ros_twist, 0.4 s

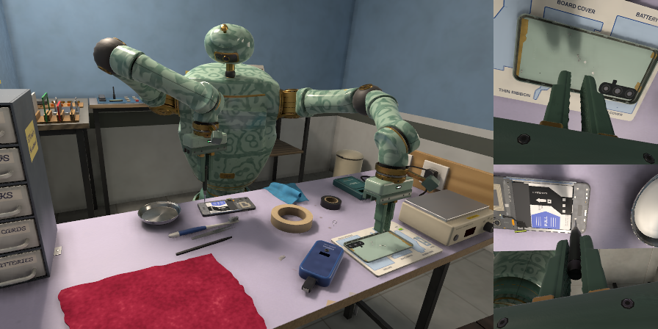R 506 -73 101, 1 -1 -100, 56 -83 1, 11. L 687 360 53, 8 2 -100, 40 -92 1, 12. Base. Camera 1282 -34 419, -94 9 -34, 8 100 5

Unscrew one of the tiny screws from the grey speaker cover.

right_twist: {linear: {x: -0.001, y: 0.000, z: 0.007}, angular: {x: 0.02, y: -0.03, z: -1.89}}
right_gripper: {position: 0.000}
left_twist: {linear: {x: 0.000, y: 0.000, z: 0.000}, angular: {x: 0.00, y: 0.00, z: 0.00}}
left_gripper: {position: 0.012}
cmd_vel: {linear: {x: 0.000, y: 0.000}, angular: {z: 0.000}}
